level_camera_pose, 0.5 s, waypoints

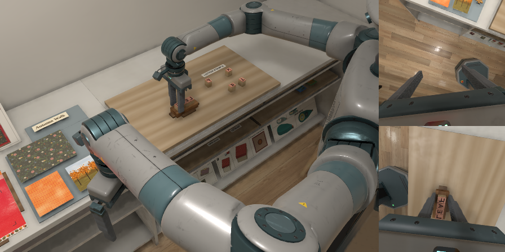R -56 936 994, 0 100 0, -61 0 79, 40. L -147 707 409, 0 100 0, 43 0 90, 128. Camera 996, -1 73 69, 100 1 0
R486734499500600500439500579040 L463677352500600500543500590128

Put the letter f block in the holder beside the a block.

R490715501500600500438500579040 L463677353
